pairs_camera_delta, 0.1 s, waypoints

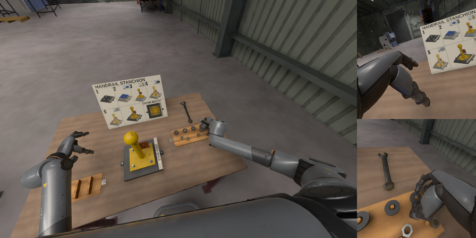R 160 52 813, -39 45 81, 48 -65 59, 13, tips 17 25 108, 26 65 110, 6 44 68, -13 40 60. L -474 124 619, 17 15 97, 49 85 -21, 91, tips 17 8 123, 28 -99 126, 6 -101 124, -13 -40 67. Base. Camera 1525, 0 -64 -77

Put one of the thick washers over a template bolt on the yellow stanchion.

R: position x=-1 y=-4 z=-6 rotation rx=+0.0 ry=+0.0 rz=-0.2 grip=-13 thumb thumb_x=+0 thumb_y=+5 thumb_z=-2 index index_x=-1 index_y=-8 index_z=-3 middle middle_x=+0 middle_y=+0 middle_z=-2 ring ring_x=+0 ring_y=+0 ring_z=-2 | L: position x=+0 y=+0 z=+0 rotation rx=+0.0 ry=+0.3 rz=+0.1 grip=+1 thumb thumb_x=+0 thumb_y=+0 thumb_z=+0 index index_x=+0 index_y=-2 index_z=+0 middle middle_x=+0 middle_y=+0 middle_z=+0 ring ring_x=+0 ring_y=+0 ring_z=+0 | base forward=+0 left=+0 turn_left=+0.0
